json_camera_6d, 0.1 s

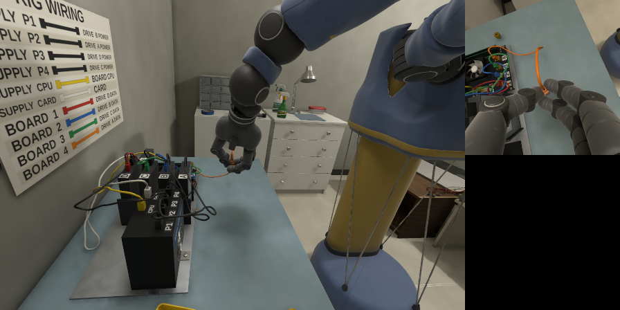R -4 24 601, -14 59 80, 94 33 -8, 0, tips 0 -9 176, 15 11 179, -15 4 175. Base. Camera 1231, 7 -91 -41
{"arm": {"position": [-0.004, 0.024, 0.601], "rotation": [0.312, -0.738, 0.599, 0.940, 0.331, -0.082], "gripper": 0.000, "thumb": [0.000, -0.009, 0.176], "index": [0.015, 0.011, 0.179], "middle": [-0.015, 0.004, 0.175]}, "base": [0.000, 0.000, 0.000]}

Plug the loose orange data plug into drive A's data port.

{"arm": {"position": [-0.025, 0.014, 0.578], "rotation": [0.455, -0.720, 0.524, 0.887, 0.421, -0.192], "gripper": 0.000, "thumb": [0.000, 0.002, 0.171], "index": [0.015, -0.004, 0.173], "middle": [-0.015, 0.001, 0.174]}, "base": [0.000, 0.000, 0.000]}
